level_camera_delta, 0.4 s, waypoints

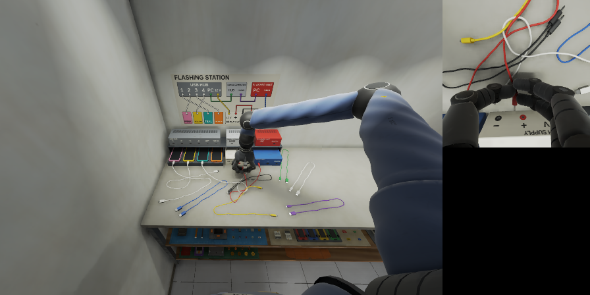R 131 714 612, 0 100 0, -99 0 12, 0, tips 0 -13 159, 15 3 159, -15 11 160. Base. Camera 760, 0 65 76, 100 0 0

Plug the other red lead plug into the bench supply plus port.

R488514522501492500500t500510494i500494496m500491496 B500500500
